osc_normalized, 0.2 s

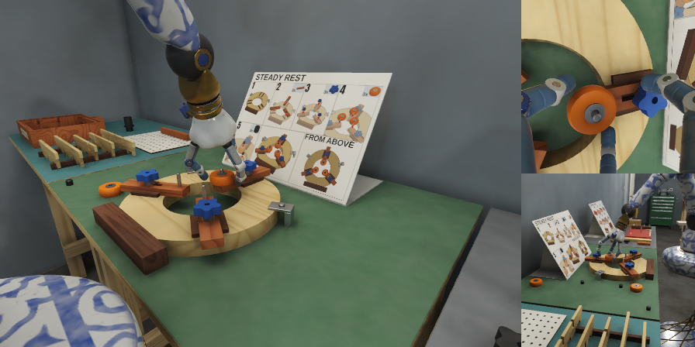R 520 247 72, 37 21 -90, 81 -55 20, 76, tips 0 -46 147, 40 23 147, -39 23 147. Base. Camera 169 -225 279, 65 67 -35, 71 -70 -1

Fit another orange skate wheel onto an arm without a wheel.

[-0.023, 0.031, 0.136, 0.000, 0.000, 0.042, -0.06, 0.000, 0.000, 0.000, 0.000, 0.000, 0.000, 0.000, 0.000, 0.000, 0.000, 0.000, 0.000]
